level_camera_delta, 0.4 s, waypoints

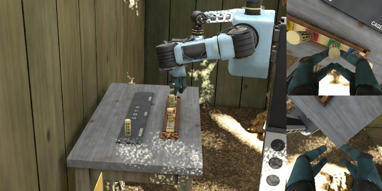R 290 556 2069, 0 100 0, -66 0 75, 34, tips 18 -25 131, 19 25 131, -19 25 131, -19 -26 131. L 170 640 1788, 1 100 1, -29 -1 96, 17, tips 18 16 130, 19 -16 130, -19 -5 127, -19 6 127. Base. Camera 734, 0 35 94, 100 -1 0

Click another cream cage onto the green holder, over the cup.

R501500500500501500501t500500500i500500500m500500500r500500500 L500498500499500500487t500497500i500505499m500496502r500504502 B500500500
